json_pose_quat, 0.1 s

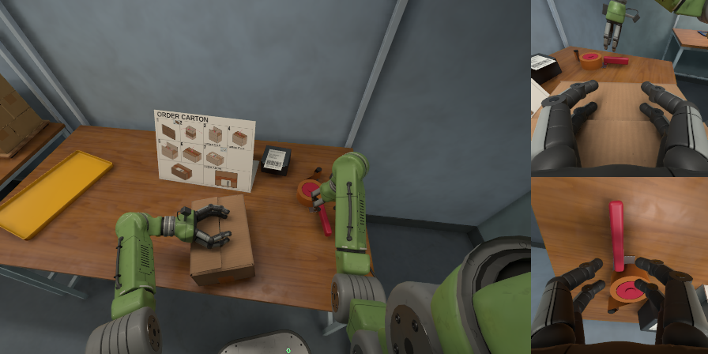R 513 -312 104, 20 -2 -98, 10 100 0, 45, tips 18 -31 147, 18 30 146, -18 31 147, -18 -31 147. L 471 50 141, 1 -95 -31, -100 -1 0, 60, tips 18 38 146, 18 -38 147, -18 -42 147, -18 40 147. Base. Camera 108 -15 797, 63 -11 -77, -18 -98 0
{"right": {"position": [0.513, -0.312, 0.104], "rotation": [0.103, 0.049, 0.993, -0.004], "gripper": 0.045, "thumb": [0.018, -0.031, 0.147], "index": [0.018, 0.030, 0.146], "middle": [-0.018, 0.031, 0.147], "ring": [-0.018, -0.031, 0.147]}, "left": {"position": [0.471, 0.050, 0.141], "rotation": [0.415, 0.573, -0.569, 0.418], "gripper": 0.060, "thumb": [0.018, 0.038, 0.146], "index": [0.018, -0.038, 0.147], "middle": [-0.018, -0.042, 0.147], "ring": [-0.018, 0.040, 0.147]}, "base": [0.000, 0.000, 0.000]}

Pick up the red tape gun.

{"right": {"position": [0.514, -0.311, 0.103], "thumb": [0.019, -0.031, 0.146], "ring": [-0.018, -0.030, 0.147]}, "left": {"position": [0.469, 0.051, 0.136], "rotation": [0.416, 0.574, -0.570, 0.416], "index": [0.018, -0.038, 0.146], "middle": [-0.018, -0.041, 0.146], "ring": [-0.018, 0.047, 0.146]}}
